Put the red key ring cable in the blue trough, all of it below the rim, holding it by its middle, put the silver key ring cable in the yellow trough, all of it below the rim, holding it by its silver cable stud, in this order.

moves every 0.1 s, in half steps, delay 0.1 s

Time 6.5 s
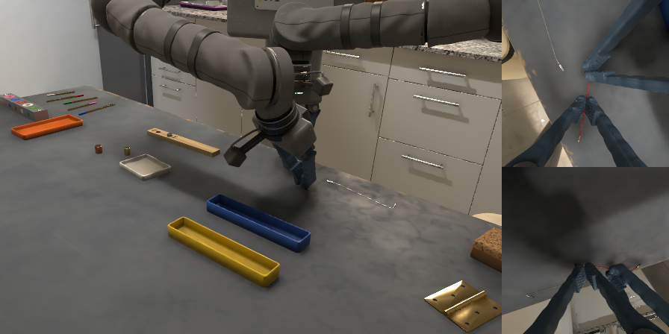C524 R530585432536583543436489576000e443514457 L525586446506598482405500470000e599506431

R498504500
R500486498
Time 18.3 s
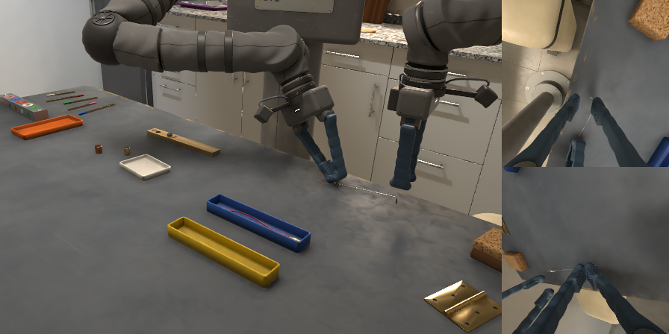C524 R545586436543582463452556567000e434530467 L570579421500600500448500414022e646504452

hold
hold
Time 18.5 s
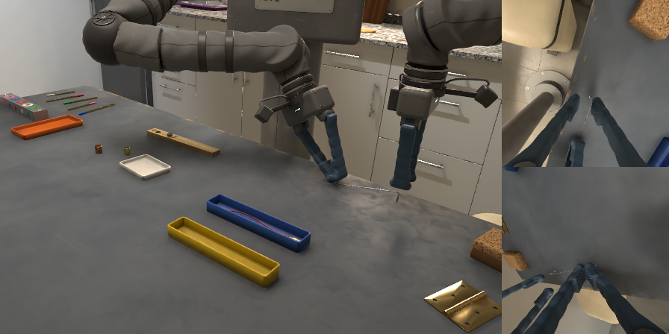C524 R545586436543582463452556567000e434530467 L570579421500600500448500414022e646504452

hold
hold
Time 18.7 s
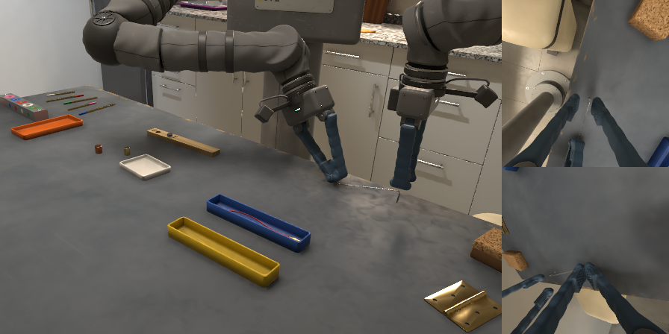C524 R545586436543582463452556567000e434530467 L570579421500600500448500414022e646504452

hold
hold
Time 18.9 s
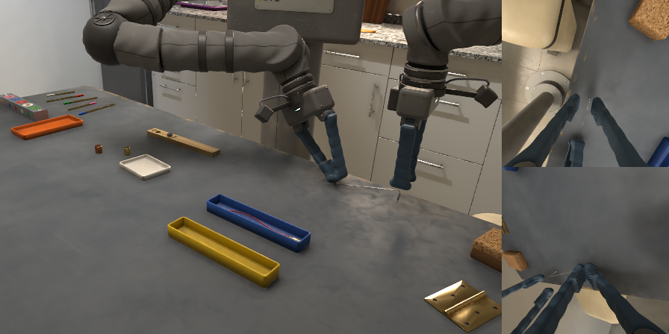C524 R545586436543582463452556567000e434530467 L570579421500600500448500414022e646504452

hold
hold
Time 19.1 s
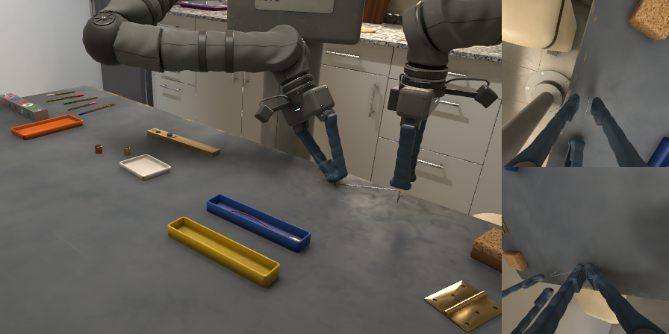C524 R545586436543582463452556567000e434530467 L570579421500600500448500414022e646504452

hold
hold
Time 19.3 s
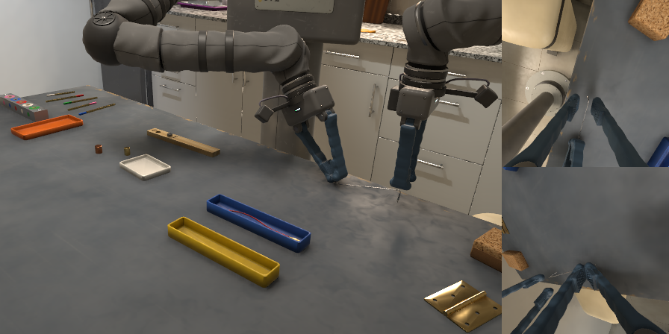C524 R545586436543582463452556567000e434530467 L570579421500600500448500414022e646504452

L499518496500496492500
L498534492500490484500
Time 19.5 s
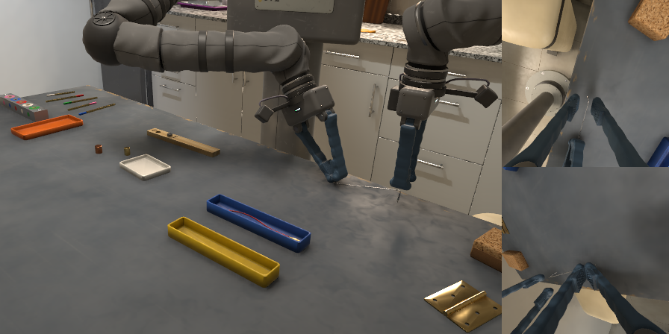C524 R545586436543582463452556567000e434530467 L570579421500600500448500414022e646504452

L496544493
L499540494499494490500
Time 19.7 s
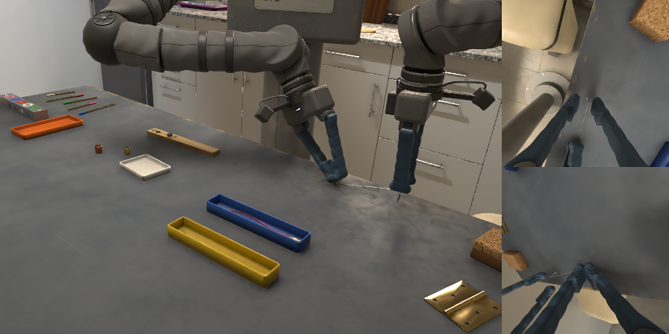C524 R545586436543582463452556567000e434530467 L569581421504600500450502413022e644505450

L500526498
hold
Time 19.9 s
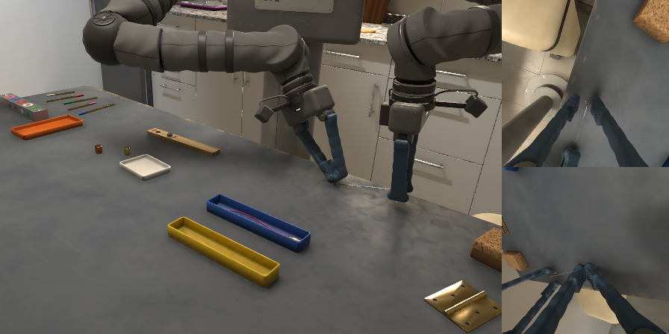C524 R545586436543582463452556567000e434530467 L569585420508600500452504412022e642506448

L500504500
L500502502500500500478
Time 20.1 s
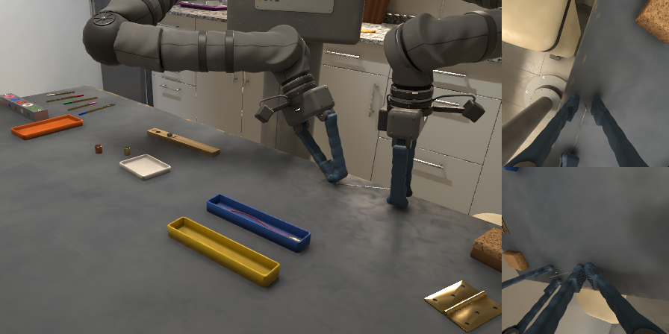C524 R545586436543582463452556567000e434530467 L569586420509600500453504412022e641507448

hold
L500500500
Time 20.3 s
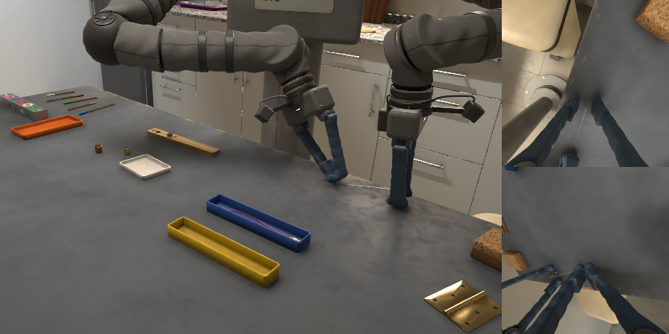C524 R545586436543582463452556567000e434530467 L569586420509600500453504412022e641507448

hold
hold
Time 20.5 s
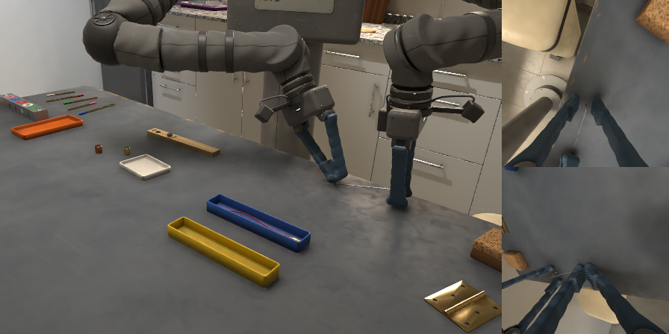C524 R545586436543582463452556567000e434530467 L569586420509600500453504412022e641507448

hold
R498504500
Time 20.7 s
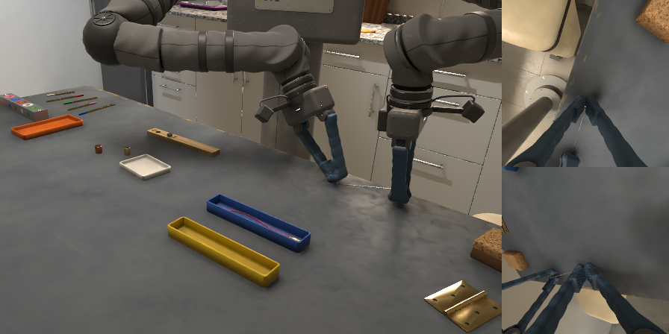C524 R545586436543582463452556567000e434530467 L569586420509600500453504412001e641507448

R497486503
R493464506 L500496500
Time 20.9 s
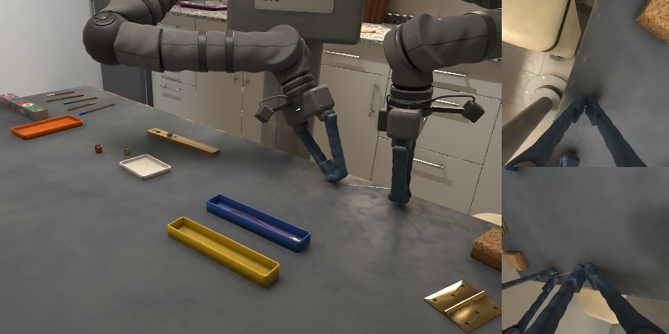C524 R545586436543582463452556567000e434530467 L569586420509600500453504412001e641507448

R477438516 L500472500
R459428527 L500446500
